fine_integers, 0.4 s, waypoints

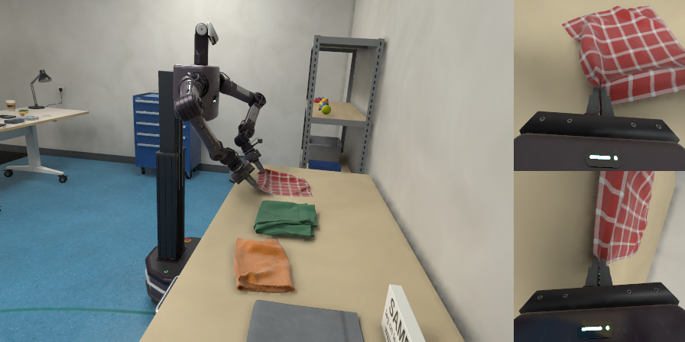R 401 -222 842, 66 26 -71, 65 28 71, 2. L 404 37 840, 63 -16 -76, -24 -97 0, 2. Base. Camera 584 -1842 1417, -11 95 -29, 99 13 6
40077,-22201,84174,14125,21292,8648,178,40438,3656,84011,28517,-3500,10510,240,0,0,0

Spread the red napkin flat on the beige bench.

36309,-22317,82714,14272,21150,8897,0,36784,3566,82576,28887,-2386,10568,0,0,50,1
